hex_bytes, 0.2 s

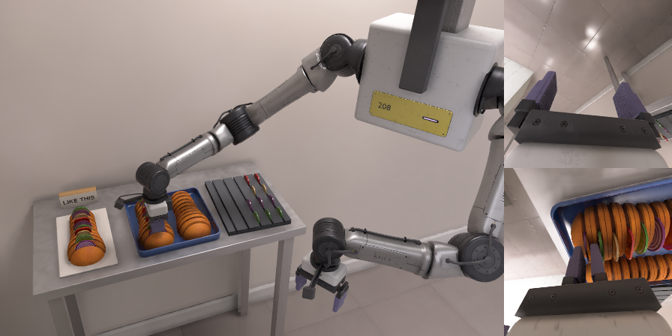R -257 843 1036, 0 100 -1, -39 1 92, 12. L 196 811 755, 0 100 0, -79 0 62, 94. Camera 917, 2 52 85, 100 -4 0

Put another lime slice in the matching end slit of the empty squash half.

7EF7F771B800800800DF0800800800800800800000
